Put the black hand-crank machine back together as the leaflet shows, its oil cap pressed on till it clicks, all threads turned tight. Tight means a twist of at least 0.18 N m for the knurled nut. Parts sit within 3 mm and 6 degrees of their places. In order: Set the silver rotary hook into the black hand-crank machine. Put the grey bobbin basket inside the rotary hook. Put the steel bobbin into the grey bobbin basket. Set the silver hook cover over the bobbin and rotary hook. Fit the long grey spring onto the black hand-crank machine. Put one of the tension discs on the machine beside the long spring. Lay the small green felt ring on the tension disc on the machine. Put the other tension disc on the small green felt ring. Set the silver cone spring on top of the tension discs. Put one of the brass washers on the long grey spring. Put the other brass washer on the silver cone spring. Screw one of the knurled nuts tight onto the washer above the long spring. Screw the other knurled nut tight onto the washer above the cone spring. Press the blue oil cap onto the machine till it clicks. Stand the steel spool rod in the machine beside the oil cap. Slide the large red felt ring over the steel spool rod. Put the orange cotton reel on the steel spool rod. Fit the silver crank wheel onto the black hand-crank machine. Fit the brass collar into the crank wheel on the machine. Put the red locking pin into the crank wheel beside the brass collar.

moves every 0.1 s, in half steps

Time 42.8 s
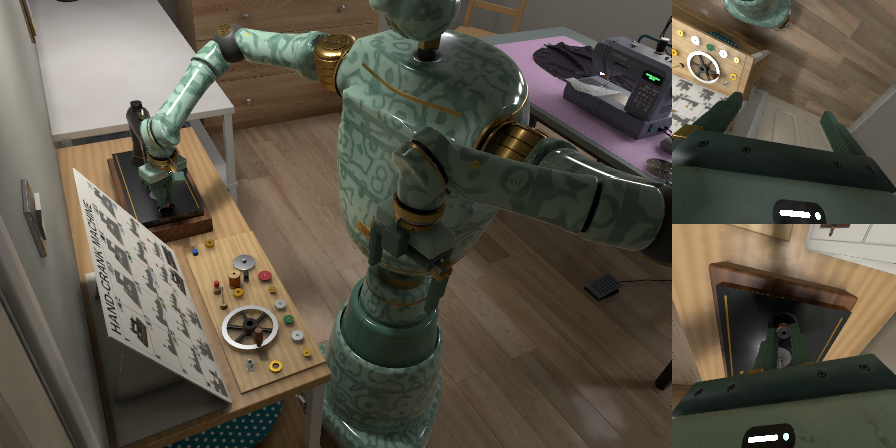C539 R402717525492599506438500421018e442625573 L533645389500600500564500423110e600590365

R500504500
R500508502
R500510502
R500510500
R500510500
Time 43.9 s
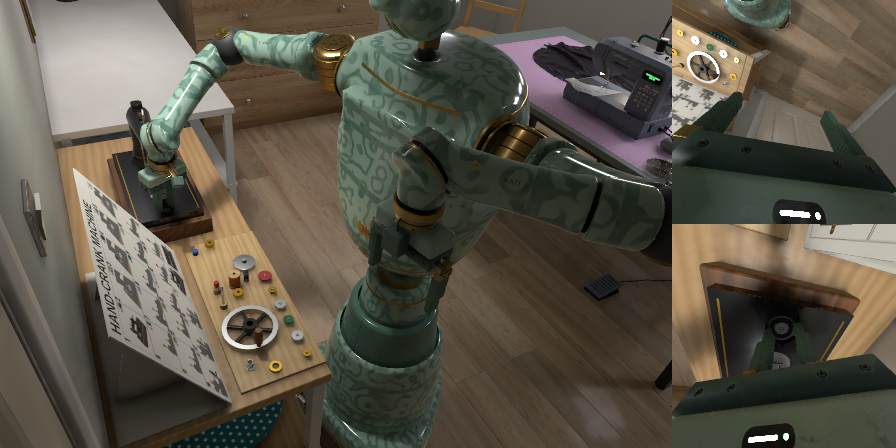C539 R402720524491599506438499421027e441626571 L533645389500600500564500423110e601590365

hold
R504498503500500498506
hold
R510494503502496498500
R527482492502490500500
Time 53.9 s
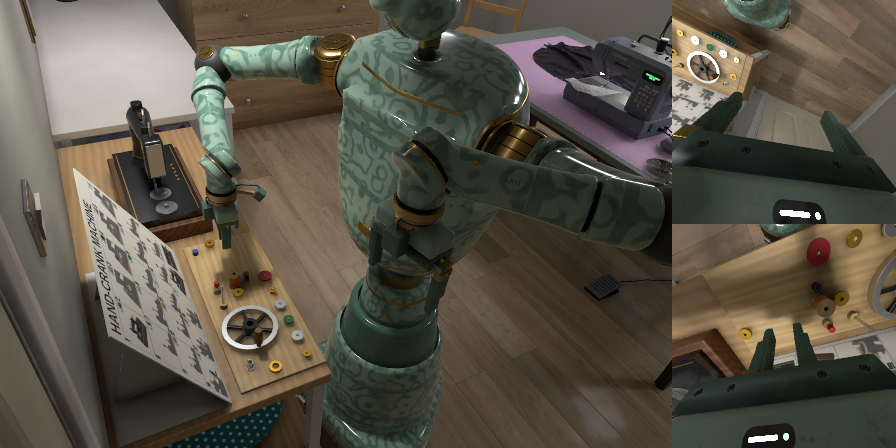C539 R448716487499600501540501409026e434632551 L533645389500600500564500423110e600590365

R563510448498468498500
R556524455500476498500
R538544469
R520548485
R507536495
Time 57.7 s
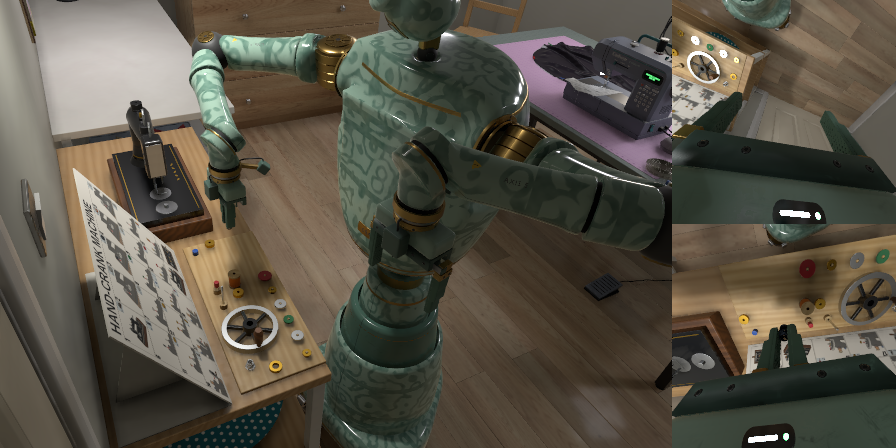C539 R448697487500600499553500415011e433624554 L533645389500600500564500423110e600590365

R440430555502504500500
R438430556502504500500
R438430556
R438430554502504500500
R438430554
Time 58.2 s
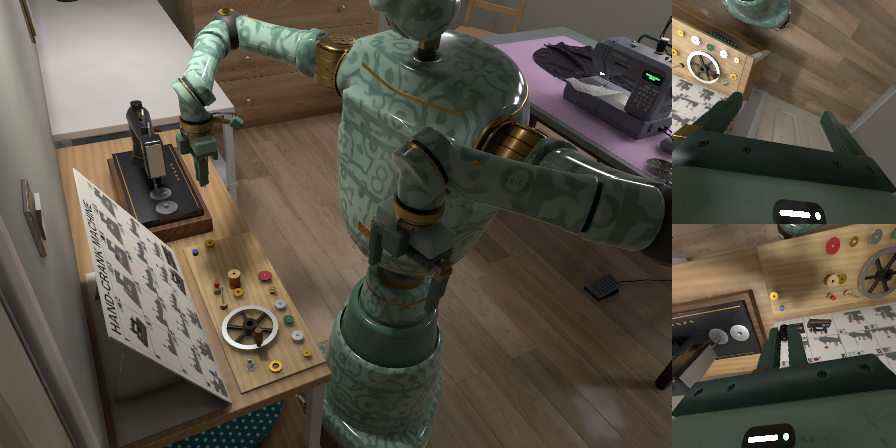C539 R432679501500600500550500413011e441616572 L533645390500600500564500423110e601590365

R438430554500504500500
R438430556
R440430557502502500500
R440436559502504500500
R436442560
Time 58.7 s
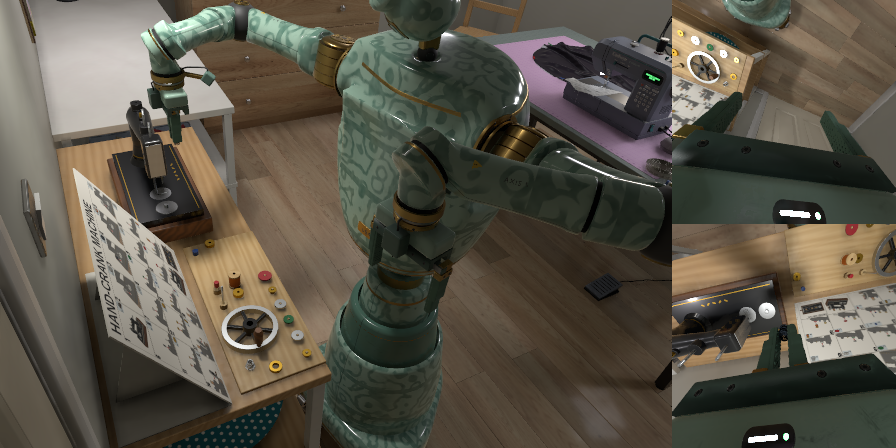C539 R416661516500600499547499412011e447614580 L533645389500600500564500423110e601590365

R432456568
R432470574502504502500
R431484580
R435496576
R448512560
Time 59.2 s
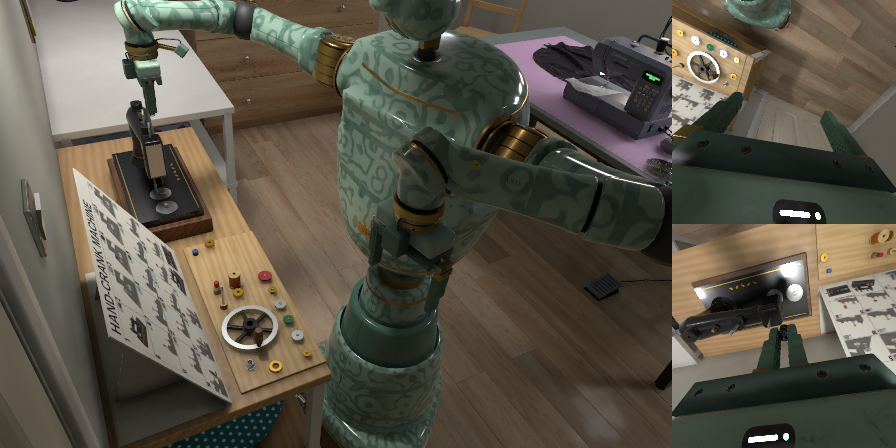C539 R398655535500600499546499411011e450614584 L533645390500600500564500423110e601590365

R464524542502502500500
R481526522
R493520507
R500512502500500502500
R502506500
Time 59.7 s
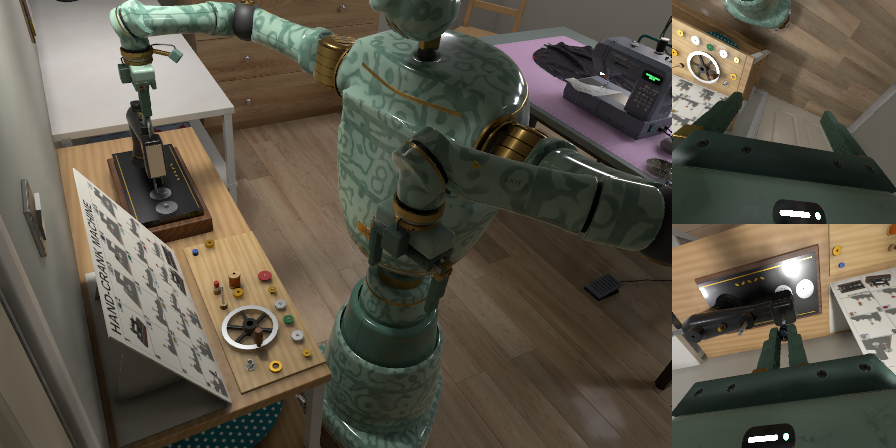C539 R394661540500600500545500411011e450615584 L533645389500600500564500423110e600590365

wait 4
R500500500
hold
hold
hold
R500504500
R500508500
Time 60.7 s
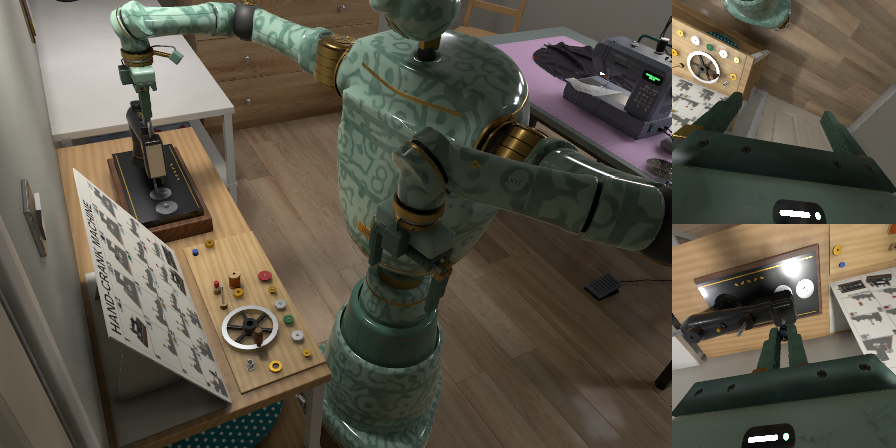C539 R394662539500600500545500411011e450615584 L533645389500600500564500423110e600590365

R500512500
R500516500
R502528500
R502538500
R500542502
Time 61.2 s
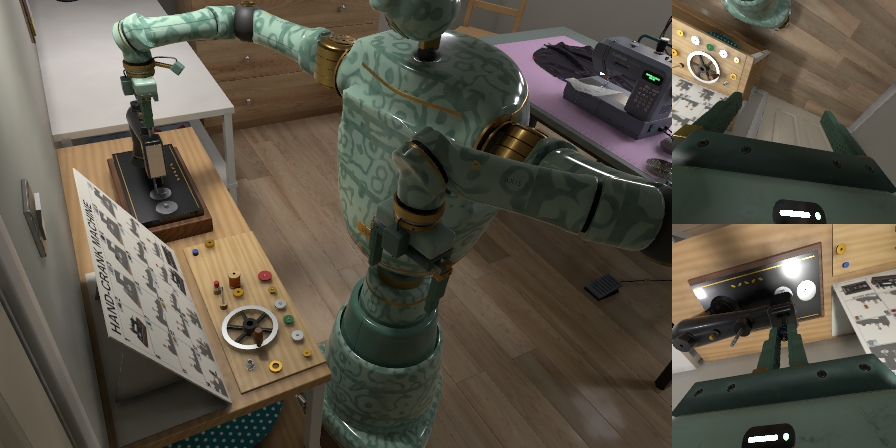C539 R395669539500600500545500411011e451615585 L533645389500600500564500423110e600590365

R500536500
R500524500
R502512500
R502506500
hold
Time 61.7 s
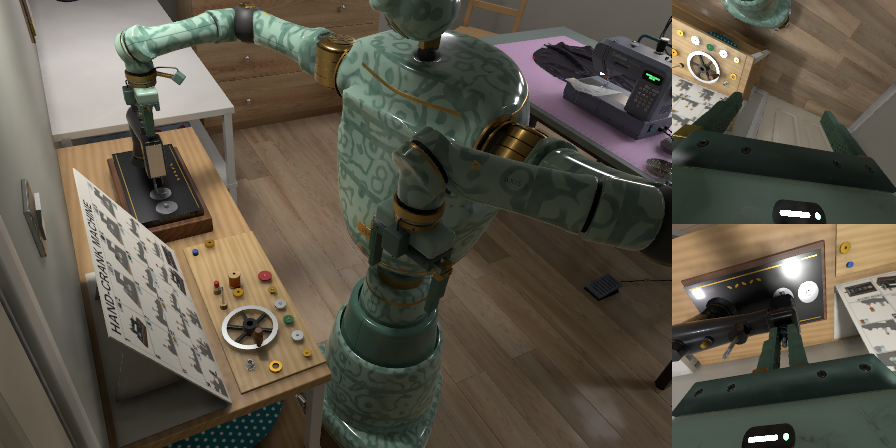C539 R395674540500600500545500411011e451616585 L533645389500600500564500423110e600590365

hold
R500498500
R500498500500500500510
R500498500500500500508
hold
hold
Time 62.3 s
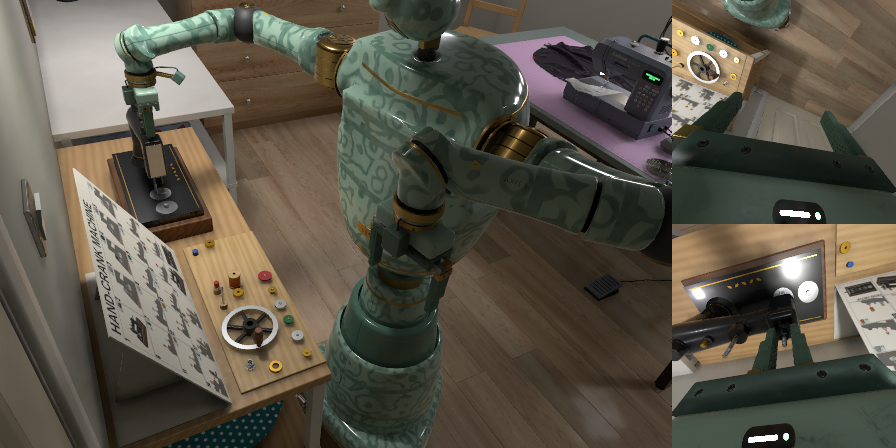C539 R394674539500600500545500411019e451616585 L533645389500600500564500423110e600590365

R502498500500500500503
R502488500
R502472500500500500504
R504446499
R513430492
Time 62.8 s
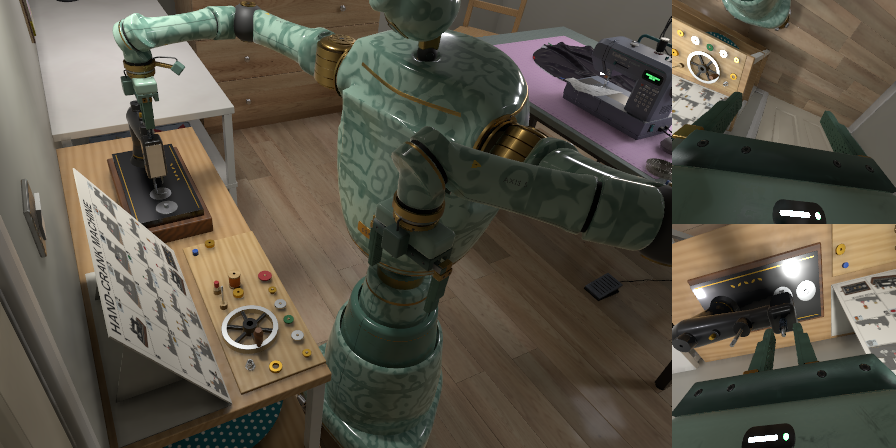C539 R395666539500600500545500411026e451615585 L533645390500600500564500423110e600590365

R539448467
R566476444
R580496432
R582506428500502498504
R580518430
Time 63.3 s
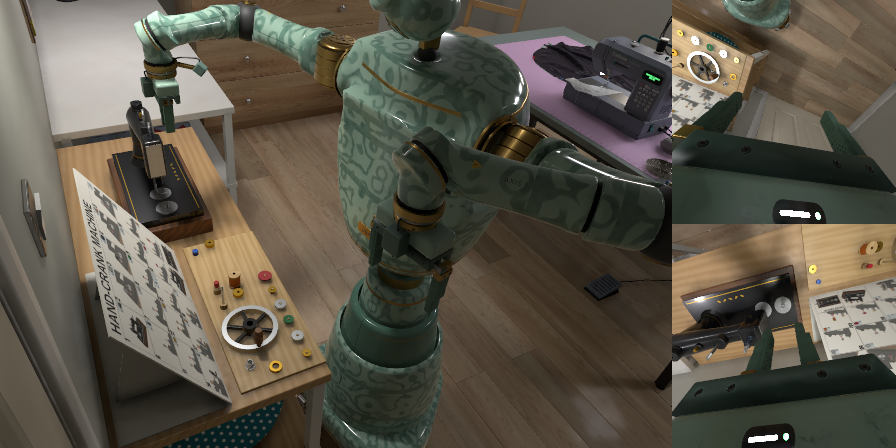C539 R413662523499600501544501410030e451615585 L533645389500600500564500423110e600590365

R576528429
R572542431e481496477 Le500502500
R569552433e476496471
R567556434e472500466
R569560437498500498503e468502455
